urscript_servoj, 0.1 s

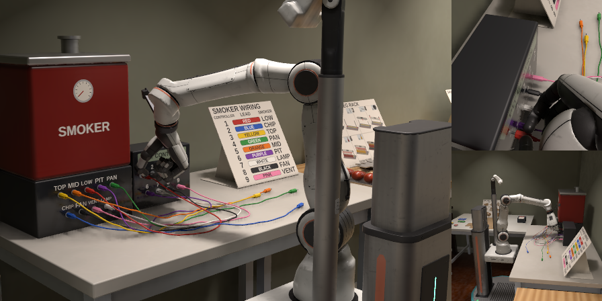R joints -19 0 103 -43 72 114, 626 120 99, 48 38 -79, -2 -90 -44, 0, tips 24 53 155, 26 79 157, 10 64 90, -14 61 80, -31 59 72. Torso joints 350. Base. Camera -843 1197 522, 71 -68 -18, -69 -72 0
servoj([-0.3320, 0.0067, 1.8000, -0.7555, 1.2585, 1.9895])
rq_move(255)
set_thumb([0.024, 0.053, 0.155])
set_index([0.026, 0.079, 0.157])
set_middle([0.010, 0.064, 0.090])
set_ring([-0.014, 0.061, 0.080])
set_little([-0.031, 0.059, 0.072])
set_torso([0.350])
set_base([0.000, 0.000, 0.0000])

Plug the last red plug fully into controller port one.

servoj([-0.3283, 0.0154, 1.7892, -0.7543, 1.2602, 1.9846])
set_thumb([0.027, 0.066, 0.149])
set_index([0.029, 0.066, 0.150])
set_middle([0.010, 0.064, 0.089])
set_ring([-0.014, 0.061, 0.079])
set_little([-0.031, 0.059, 0.073])
set_base([0.000, 0.000, -0.0001])
